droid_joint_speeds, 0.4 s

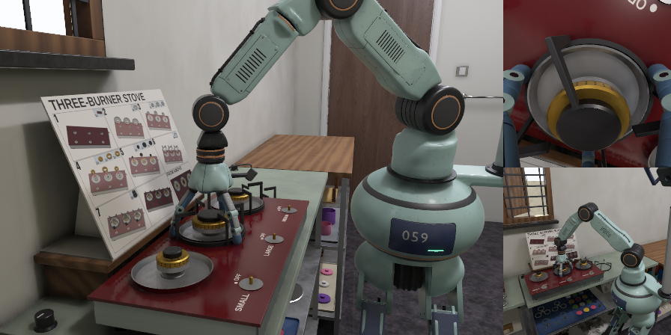R joints 59 40 95 9 40 -65, 262 -463 83, 0 -1 -100, 100 -1 0, 142, tips 0 -78 147, 70 42 146, -71 43 146. Torso joints 285. Base. Camera 1031 -174 408, -94 -24 -23, -25 97 0

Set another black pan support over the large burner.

[0.00, 0.00, 0.00, 0.00, 0.00, 0.00, 0.00, -0.003, -0.050, -0.016, 0.052, 0.026, -0.021, -0.052, 0.028, -0.021, 0.000, 0.000, 0.000, 0.000]
